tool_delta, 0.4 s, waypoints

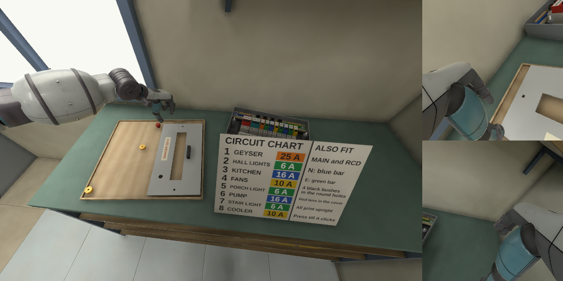R 564 214 245, 0 100 0, 54 0 84, 119, tips 21 -14 152, 30 130 154, 6 130 155. L -217 539 581, -2 100 1, -57 0 -82, 29, tips 21 -24 153, 22 -92 155, 9 -55 93. Base. Head 3 52. Camera 623, 0 79 62, 100 0 0

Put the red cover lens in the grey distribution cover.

R500500500500499500500t500500500 L460536523499502489501t500500500i500500500m500500500 B500500500
